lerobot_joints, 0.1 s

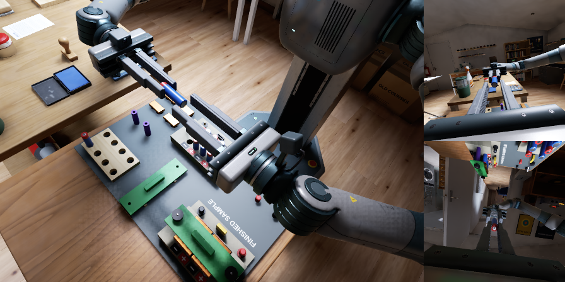R joints 68 46 -66 97 -24 46 -77, 621 -48 309, -3 100 0, -100 -3 0, 17. L joints 65 44 -62 101 -33 38 -69, 620 18 308, 4 -100 0, -100 -4 0, 34. Torso joints 575. Camera 825 264 662, -44 -37 -82, -73 68 8
{"right_j1.pos": 68.2, "right_j2.pos": 45.8, "right_j3.pos": -65.7, "right_j4.pos": 96.8, "right_j5.pos": -23.6, "right_j6.pos": 45.8, "right_j7.pos": -76.8, "right_grip.pos": 13, "left_j1.pos": 65.3, "left_j2.pos": 43.8, "left_j3.pos": -62.5, "left_j4.pos": 101.4, "left_j5.pos": -32.5, "left_j6.pos": 38.2, "left_j7.pos": -69.1, "left_grip.pos": 26, "t1.pos": 574.8}

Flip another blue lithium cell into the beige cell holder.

{"right_j1.pos": 68.2, "right_j2.pos": 45.8, "right_j3.pos": -65.7, "right_j4.pos": 96.9, "right_j5.pos": -23.6, "right_j6.pos": 45.8, "right_j7.pos": -76.8, "right_grip.pos": 0, "left_j1.pos": 66.0, "left_j2.pos": 42.2, "left_j3.pos": -63.5, "left_j4.pos": 101.6, "left_j5.pos": -33.7, "left_j6.pos": 36.3, "left_j7.pos": -68.1, "left_grip.pos": 26, "t1.pos": 574.9}
